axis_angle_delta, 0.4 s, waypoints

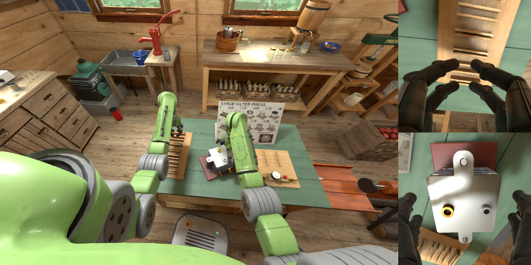R 505 -37 161, -1 2 -100, -83 -56 0, 126, tips 18 -74 147, 18 74 146, -18 74 146, -18 -74 147. L 555 283 170, 0 0 -100, -23 97 0, 14, tips 18 15 146, 18 -15 146, -18 -15 147, -18 15 147. Base. Camera 106 19 845, 58 14 -80, 24 -97 0

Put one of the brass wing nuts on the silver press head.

right position: 0.1 -0.1 0.2; rotation: -0.39 0.89 0.22 0.2; thumb: 0.0 0.0 0.0; index: 0.0 0.0 0.0; middle: 0.0 0.0 0.0; ring: 0.0 0.0 0.0
left position: 0.0 0.0 0.0; thumb: 0.0 -0.1 0.0; index: 0.0 -0.1 0.1; middle: 0.0 0.0 0.0; ring: 0.0 0.0 -0.1
base: 0.0 0.0 0.0
